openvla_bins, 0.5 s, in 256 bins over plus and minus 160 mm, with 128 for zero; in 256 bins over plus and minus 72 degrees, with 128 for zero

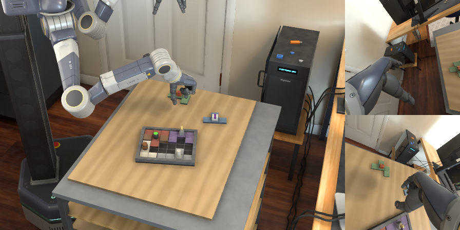R 30 -62 1719, -1 80 60, 71 -42 57, 27, tips 15 18 125, 15 76 126, 7 43 74, -10 40 65, -22 39 59. L -14 -424 1891, 0 79 62, -99 10 -13, 96, tips 15 12 123, 21 -106 124, 4 -106 125, -13 -107 122, -28 -104 102. Base. Camera 1130, 0 -79 -62

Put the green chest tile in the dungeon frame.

126 84 183 129 179 165 71 128 128 128 128 128 128 128 128 128 128 128 128 128 128 128 128 128 128 128 128 128 255 128 128 128 128 128 128 128 128 128 128 128 128 128 128 128 128 128 128
